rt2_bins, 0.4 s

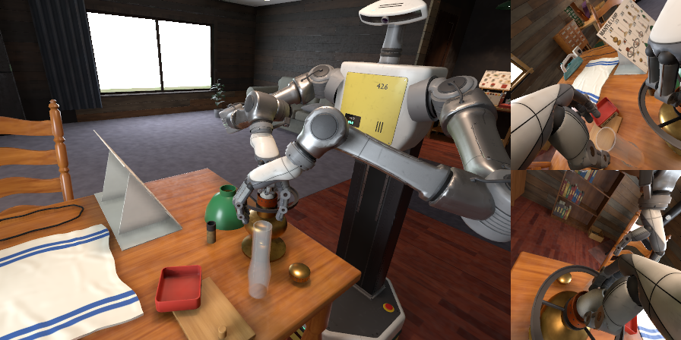R 545 -10 972, 1 -1 -100, 45 89 0, 31, tips 15 27 134, 26 74 135, 7 75 135, -11 70 132. L 662 111 988, 0 0 -100, -80 61 0, 58, tips 13 -14 134, 25 -88 135, 6 -88 135, -11 -89 132. Base. Camera 1005 504 1317, -57 -72 -40, -79 61 5

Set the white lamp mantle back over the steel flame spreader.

0 128 128 128 128 128 128 174 130 114 131 129 137 130 128 133 129 128 129 128 127 130 109 128 128 128 128 129 124 128 128 131 128 128 129 128 128 130 128 128 128 128
